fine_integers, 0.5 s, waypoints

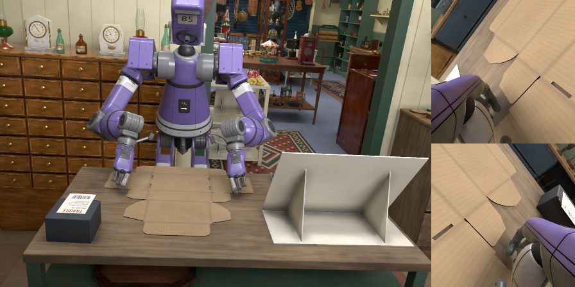R 512 -202 11, -14 -23 -96, 98 7 -16, 24, tips 16 19 107, 16 74 108, 6 43 74, -10 40 66. L 513 207 11, -14 24 -96, -98 7 16, 25, tips 16 -19 107, 16 -74 108, 6 -44 74, -10 -40 66. Base. Camera 1776 22 630, -94 7 -33, 5 100 7
51236,-20192,1142,20659,22567,-4163,2408,1599,1938,10668,1636,7377,10822,583,4315,7437,-983,4028,6629,51278,20693,1066,-20607,22552,4215,2507,1589,-1895,10658,1638,-7422,10810,603,-4382,7450,-1008,-4011,6641,0,0,0

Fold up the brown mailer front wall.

51222,-20155,3491,20654,22571,-4164,2450,1598,1862,10668,1622,7409,10772,583,4312,7373,-982,3950,6580,51279,20671,3473,-20597,22552,4192,2538,1575,-1808,10636,1617,-7455,10765,683,-4382,7465,-928,-4009,6601,-11,-22,0
